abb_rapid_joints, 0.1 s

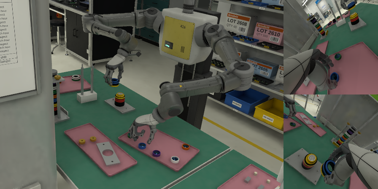R joints 68 52 -67 129 -135 91 -92, 497 -108 121, 0 0 -100, 100 0 0, 47, tips 13 19 134, 26 81 135, 6 82 135, -12 47 60. L joints 56 62 -63 86 105 -50 -43, 685 308 42, 0 -1 -100, -41 91 -1, 44, tips 14 -21 134, 26 -81 136, 6 -81 135, -11 -44 71. Torso joints 712. Base. Camera 1483 1000 755, -67 -61 -43, -70 71 9
T_ROB_R: MoveAbsJ [67.8,52.2,-67.2,129.3,-135.5,90.8,-91.5], vmax, fine, tool0;
T_ROB_R: g_MoveTo 46.7;
T_ROB_R: Set_thumb [13.4,18.7,134.0];
T_ROB_R: Set_index [25.8,81.2,135.1];
T_ROB_R: Set_middle [6.4,82.1,135.1];
T_ROB_R: Set_ring [-11.5,46.8,60.1];
T_ROB_L: MoveAbsJ [55.9,62.1,-63.0,86.2,105.3,-49.5,-42.6], vmax, fine, tool0;
T_ROB_L: g_MoveTo 44.1;
T_ROB_L: Set_thumb [13.6,-20.5,134.0];
T_ROB_L: Set_index [25.9,-80.8,135.7];
T_ROB_L: Set_middle [6.5,-80.9,135.3];
T_ROB_L: Set_ring [-10.7,-43.8,71.3];
Set_torso [712.3];
Set_base [0.0,0.0,0.0];

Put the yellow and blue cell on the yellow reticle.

T_ROB_R: MoveAbsJ [69.8,45.0,-68.1,125.0,-136.2,92.9,-90.9], vmax, fine, tool0;
T_ROB_R: g_MoveTo 31.7;
T_ROB_R: Set_thumb [13.4,33.8,132.0];
T_ROB_R: Set_index [24.9,74.3,134.1];
T_ROB_R: Set_middle [6.4,74.1,133.1];
T_ROB_R: Set_ring [-11.6,46.9,60.1];
T_ROB_L: MoveAbsJ [55.8,61.0,-61.4,82.3,108.1,-53.1,-49.7], vmax, fine, tool0;
T_ROB_L: Set_thumb [13.3,-20.7,134.0];
T_ROB_L: Set_index [25.8,-80.9,135.7];
T_ROB_L: Set_ring [-10.7,-43.8,71.4];
Set_base [0.1,0.1,0.0];
